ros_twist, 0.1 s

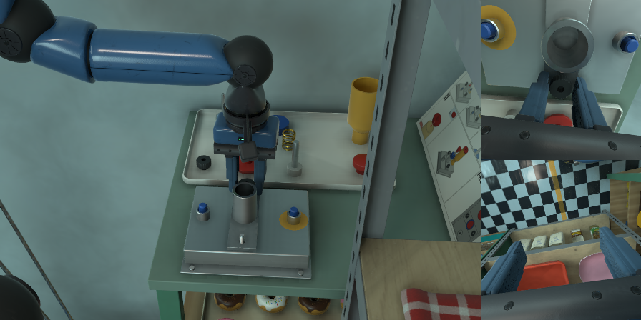R 341 -310 161, 0 0 -100, 0 100 0, 94. L 459 221 61, 0 0 -100, -100 8 0, 32. Base. Camera 518 -504 682, -7 78 -62, 100 9 -1

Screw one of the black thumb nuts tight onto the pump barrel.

right_twist: {linear: {x: 0.000, y: 0.000, z: 0.000}, angular: {x: 0.00, y: 0.00, z: 0.00}}
right_gripper: {position: 0.094}
left_twist: {linear: {x: 0.002, y: 0.001, z: 0.005}, angular: {x: 0.00, y: 0.00, z: 2.23}}
left_gripper: {position: 0.032}
cmd_vel: {linear: {x: 0.000, y: 0.000}, angular: {z: 0.00}}
